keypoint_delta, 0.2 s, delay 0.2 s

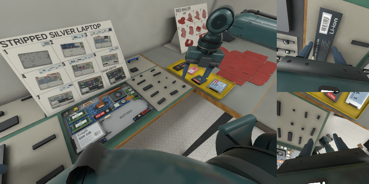R 231 287 364, -1 100 0, 96 1 -27, 67. L -409 365 34, 0 100 0, 79 0 61, 65. Base. Head -20 46. Camera 401, 0 72 70, 100 0 0

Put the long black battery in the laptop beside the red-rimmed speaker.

R500500500 L500510500500500500500500500 B500500500
